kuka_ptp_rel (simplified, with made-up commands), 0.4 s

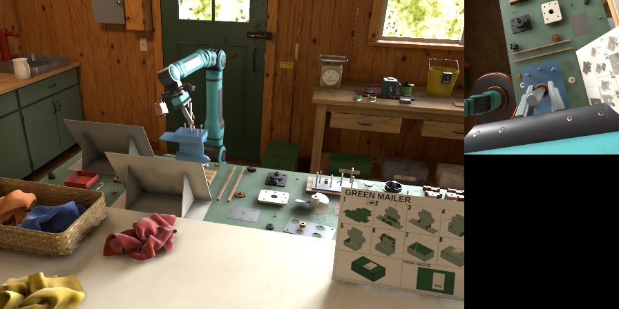R joints 7 -5 97 27 91 83, 598 36 314, 0 45 -89, 100 0 1, 26. Base. Camera 2351 628 967, -89 -20 -41, -22 97 2

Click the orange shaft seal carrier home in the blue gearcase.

PTP_REL {A1 0.00, A2 -0.04, A3 3.59, A4 0.03, A5 -3.18, A6 -1.59}
GRIP(16.2)
